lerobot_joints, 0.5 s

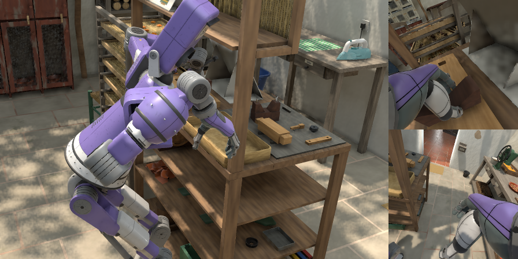R joints 126 116 -47 128 -58 98 -157, 239 -367 258, -18 18 -97, 98 5 -17, 80, tips 15 -1 124, 21 95 125, 4 94 125, -12 95 122. L joints 90 114 -69 125 57 -87 131, 301 580 82, 24 9 -97, 32 -95 -1, 35, tips 15 -21 124, 24 -70 126, 7 -70 126, -10 -43 55. Torso joints 364. Base. Camera 69 -1470 864, 9 89 -44, 100 -8 5
{"right_j1.pos": 125.9, "right_j2.pos": 116.3, "right_j3.pos": -47.0, "right_j4.pos": 128.0, "right_j5.pos": -58.1, "right_j6.pos": 98.2, "right_j7.pos": -156.7, "right_grip.pos": 84, "right_thumb_x.pos": 15.1, "right_thumb_y.pos": -0.9, "right_thumb_z.pos": 124.5, "right_index_x.pos": 20.8, "right_index_y.pos": 94.5, "right_index_z.pos": 125.4, "right_middle_x.pos": 4.0, "right_middle_y.pos": 94.2, "right_middle_z.pos": 125.4, "right_ring_x.pos": -12.4, "right_ring_y.pos": 95.4, "right_ring_z.pos": 121.7, "left_j1.pos": 89.7, "left_j2.pos": 114.5, "left_j3.pos": -69.0, "left_j4.pos": 124.6, "left_j5.pos": 56.9, "left_j6.pos": -87.5, "left_j7.pos": 131.3, "left_grip.pos": 36, "left_thumb_x.pos": 15.3, "left_thumb_y.pos": -20.6, "left_thumb_z.pos": 124.5, "left_index_x.pos": 24.0, "left_index_y.pos": -70.2, "left_index_z.pos": 125.5, "left_middle_x.pos": 6.7, "left_middle_y.pos": -70.1, "left_middle_z.pos": 125.6, "left_ring_x.pos": -10.1, "left_ring_y.pos": -42.9, "left_ring_z.pos": 55.4, "t1.pos": 364.3, "forward.pos": 0.0, "left.pos": 0.0, "turn_left.pos": 0.0}

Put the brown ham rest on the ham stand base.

{"right_j1.pos": 125.9, "right_j2.pos": 116.3, "right_j3.pos": -47.0, "right_j4.pos": 128.0, "right_j5.pos": -58.1, "right_j6.pos": 98.2, "right_j7.pos": -156.7, "right_grip.pos": 84, "right_thumb_x.pos": 15.3, "right_thumb_y.pos": -0.9, "right_thumb_z.pos": 124.7, "right_index_x.pos": 21.1, "right_index_y.pos": 94.7, "right_index_z.pos": 125.6, "right_middle_x.pos": 4.0, "right_middle_y.pos": 94.1, "right_middle_z.pos": 125.4, "right_ring_x.pos": -12.5, "right_ring_y.pos": 95.2, "right_ring_z.pos": 121.7, "left_j1.pos": 88.9, "left_j2.pos": 113.8, "left_j3.pos": -70.1, "left_j4.pos": 124.6, "left_j5.pos": 55.7, "left_j6.pos": -86.9, "left_j7.pos": 132.5, "left_grip.pos": 21, "left_thumb_x.pos": 17.3, "left_thumb_y.pos": -47.6, "left_thumb_z.pos": 116.5, "left_index_x.pos": 22.5, "left_index_y.pos": -57.2, "left_index_z.pos": 122.5, "left_middle_x.pos": 5.7, "left_middle_y.pos": -57.1, "left_middle_z.pos": 120.6, "left_ring_x.pos": -10.0, "left_ring_y.pos": -42.1, "left_ring_z.pos": 56.0, "t1.pos": 364.3, "forward.pos": 0.0, "left.pos": 0.0, "turn_left.pos": 0.0}
